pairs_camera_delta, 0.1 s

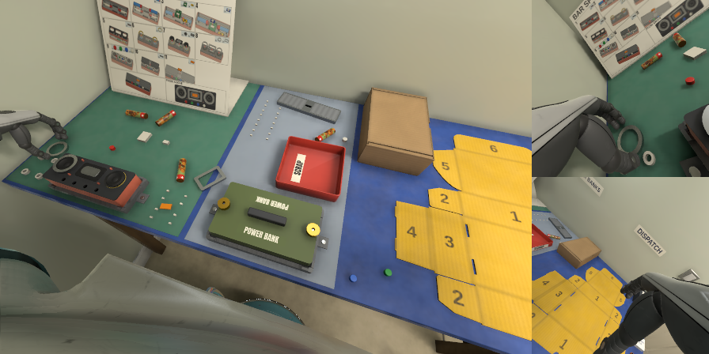R 500 84 132, 0 55 84, 31 -80 52, 96, tips 15 -12 123, 21 106 124, 4 106 125. L -571 -86 592, 3 55 83, -4 84 -55, 55, tips 15 -12 124, 24 -82 125, 7 -82 125. Base. Head 18 57. Camera 469, 0 -54 -84

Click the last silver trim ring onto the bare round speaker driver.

R: position x=+0 y=+0 z=+0 | L: position x=+0 y=+1 z=+2 grip=+1 thumb thumb_x=+0 thumb_y=+0 thumb_z=+0 index index_x=+0 index_y=+0 index_z=+0 middle middle_x=+0 middle_y=+0 middle_z=+0 | base forward=+0 left=+0 turn_left=+0.0
